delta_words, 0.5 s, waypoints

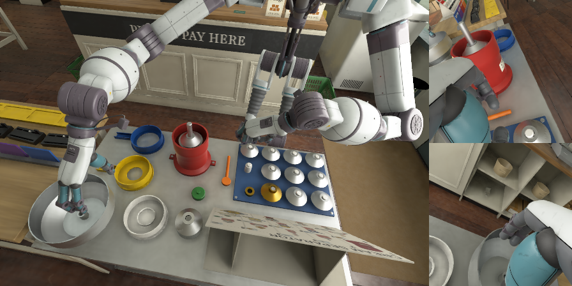R -325 555 285, 0 100 0, -34 0 -94, 107, tips 21 -6 153, 30 121 154, 6 121 155. L 163 595 507, 0 98 20, 100 0 -1, 17, tips 24 -32 133, 25 -85 136, 8 -54 93. Camera 712, 2 77 64, 100 -3 0

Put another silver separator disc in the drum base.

R right 0 close 1t500500500i500500500m500500500 L right 7 down 72 away 36 tipnear 1 cw 1 open 1t500501500i500500500m500500500
